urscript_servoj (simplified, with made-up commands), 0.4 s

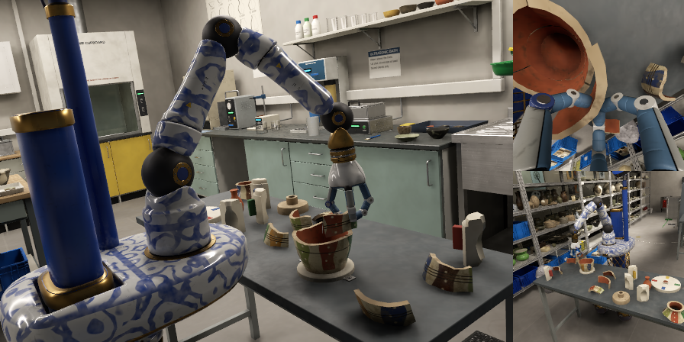R joints -12 30 -38 117 22 39 35, 442 -158 146, 0 -9 -100, 27 -96 9, 7, tips 0 -18 133, 6 5 131, -7 5 131. Torso joints 575. Base. Camera -279 -873 499, 53 82 -20, 82 -56 -13
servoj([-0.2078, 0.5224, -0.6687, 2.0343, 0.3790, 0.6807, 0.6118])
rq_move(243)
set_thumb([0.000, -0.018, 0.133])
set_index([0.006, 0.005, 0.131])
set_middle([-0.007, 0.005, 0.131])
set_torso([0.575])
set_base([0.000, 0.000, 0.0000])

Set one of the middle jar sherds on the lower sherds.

servoj([-0.1891, 0.5226, -0.6537, 2.0335, 0.3949, 0.6882, 0.5948])
rq_move(255)
set_thumb([0.000, -0.005, 0.124])
set_index([0.006, -0.005, 0.127])
set_middle([-0.004, -0.006, 0.125])
